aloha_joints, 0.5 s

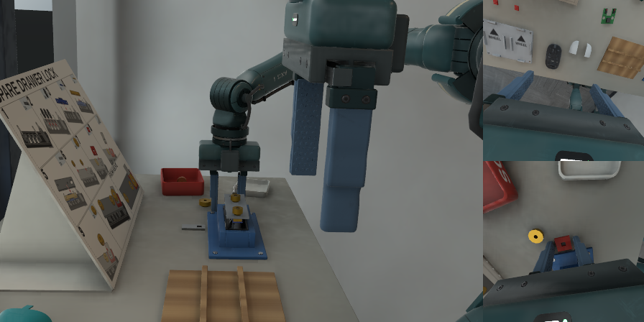R joints 89 57 -108 97 -92 72 -49, 463 -304 12, 0 0 -100, -100 0 0, 37. L joints -31 128 35 99 121 -83 28, 438 342 253, 0 0 -100, 0 -100 0, 110. Torso joints 348. Base. Camera 521 709 360, -8 -97 -25, -100 7 5
[-0.536, 2.228, 0.605, 1.727, 2.114, -1.457, 0.488, 1.00, 1.557, 0.986, -1.878, 1.696, -1.614, 1.257, -0.859, 0.33, 0.348, 0.000, 0.000, 0.000]

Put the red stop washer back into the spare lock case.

[-0.536, 2.228, 0.605, 1.727, 2.114, -1.457, 0.488, 1.00, 1.558, 0.987, -1.878, 1.696, -1.614, 1.258, -0.859, 0.24, 0.348, 0.000, 0.000, 0.000]
